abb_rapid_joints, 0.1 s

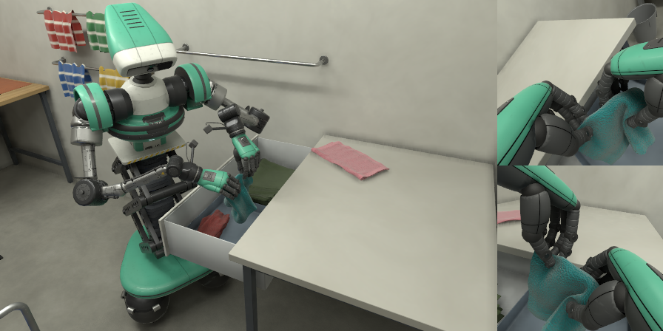R joints 42 21 -46 110 41 -52 36, 492 112 243, -6 60 -80, 87 43 26, 24, tips 15 27 124, 21 66 125, 4 66 125, -13 65 122, -28 67 109. L joints 47 46 -33 129 37 -97 49, 488 168 280, -1 0 -100, -100 0 1, 3, tips 20 -40 123, 23 -59 126, 4 -56 125, -13 -51 122, -27 -53 110. Torso joints 181. Base. Camera 1454 -457 976, -72 48 -50, 57 82 -4
T_ROB_R: MoveAbsJ [41.6,20.6,-45.9,109.7,41.0,-51.8,35.8], vmax, fine, tool0;
T_ROB_R: g_MoveTo 23.9;
T_ROB_R: Set_thumb [15.4,27.2,124.2];
T_ROB_R: Set_index [20.8,66.4,125.2];
T_ROB_R: Set_middle [3.8,65.8,125.2];
T_ROB_R: Set_ring [-12.7,64.6,121.7];
T_ROB_R: Set_little [-27.9,66.5,109.4];
T_ROB_L: MoveAbsJ [47.2,46.0,-33.3,129.5,36.7,-97.4,49.4], vmax, fine, tool0;
T_ROB_L: g_MoveTo 2.6;
T_ROB_L: Set_thumb [19.6,-39.7,123.3];
T_ROB_L: Set_index [22.5,-58.6,126.1];
T_ROB_L: Set_middle [3.8,-56.1,124.8];
T_ROB_L: Set_ring [-12.8,-51.0,121.8];
T_ROB_L: Set_little [-27.1,-52.8,109.6];
Set_torso [180.8];
Set_base [0.0,0.0,0.0];

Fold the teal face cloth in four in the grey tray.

T_ROB_R: MoveAbsJ [43.6,20.4,-46.6,108.8,42.3,-53.6,34.5], vmax, fine, tool0;
T_ROB_R: g_MoveTo 26.4;
T_ROB_R: Set_thumb [14.5,26.0,124.2];
T_ROB_R: Set_index [20.9,67.7,125.6];
T_ROB_R: Set_middle [3.8,67.5,125.2];
T_ROB_R: Set_ring [-12.7,67.8,121.7];
T_ROB_R: Set_little [-27.9,69.6,109.4];
T_ROB_L: MoveAbsJ [47.2,46.0,-33.3,129.5,36.7,-97.3,49.4], vmax, fine, tool0;
T_ROB_L: g_MoveTo 0.0;
T_ROB_L: Set_thumb [18.4,-61.9,113.2];
T_ROB_L: Set_index [20.2,-42.1,119.5];
T_ROB_L: Set_middle [4.3,-49.9,122.0];
T_ROB_L: Set_ring [-12.8,-50.9,121.8];
T_ROB_L: Set_little [-27.1,-52.7,109.6];
Set_base [0.0,-0.2,0.0];
